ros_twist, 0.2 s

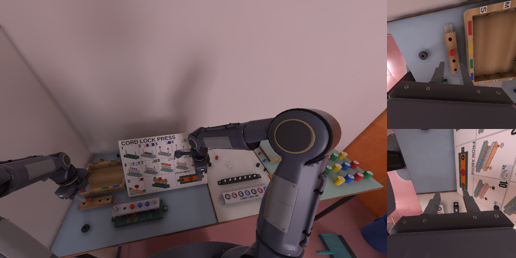R 419 -104 156, 0 0 -100, 100 0 0, 52. L 429 406 112, 0 0 -100, 97 -26 0, 31. Base. Camera 57 -14 735, 76 -14 -64, -18 -98 0

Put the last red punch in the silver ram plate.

right_twist: {linear: {x: 0.000, y: 0.002, z: 0.000}, angular: {x: 0.00, y: 0.00, z: 0.00}}
right_gripper: {position: 0.052}
left_twist: {linear: {x: 0.018, y: 0.048, z: -0.060}, angular: {x: 0.00, y: 0.00, z: 0.00}}
left_gripper: {position: 0.031}
cmd_vel: {linear: {x: 0.000, y: 0.000}, angular: {z: 0.00}}
